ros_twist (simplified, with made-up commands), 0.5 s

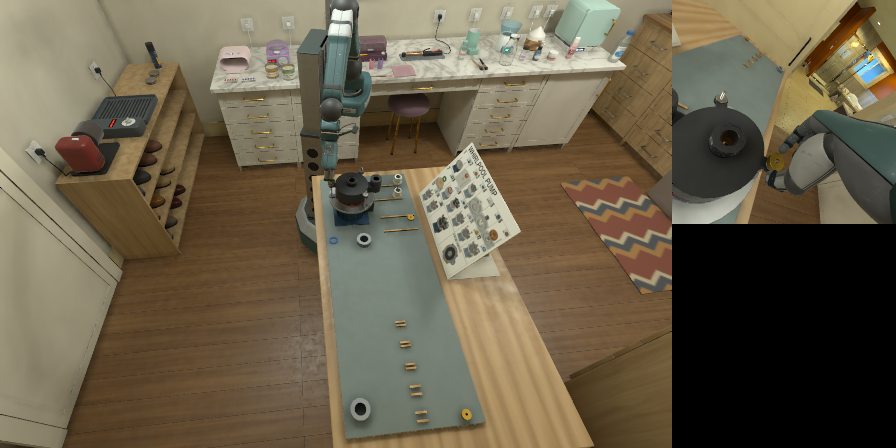R 110 -591 1084, 0 0 -100, 6 -100 0, 19, tips 15 23 124, 15 70 125, 7 44 74. Base. Camera 317 -1447 1921, -14 61 -78, 98 21 0

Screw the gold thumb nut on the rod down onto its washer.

twist: {linear: {x: 0.000, y: 0.000, z: -0.013}, angular: {x: 0.00, y: 0.00, z: 0.00}}
gripper: {position: 0.015}
thumb: {thumb_x: 0.000, thumb_y: 0.009, thumb_z: 0.000}
index: {index_x: 0.000, index_y: -0.010, index_z: 0.001}
middle: {middle_x: 0.000, middle_y: 0.000, middle_z: 0.000}
cmd_vel: {linear: {x: 0.000, y: 0.000}, angular: {z: 0.000}}
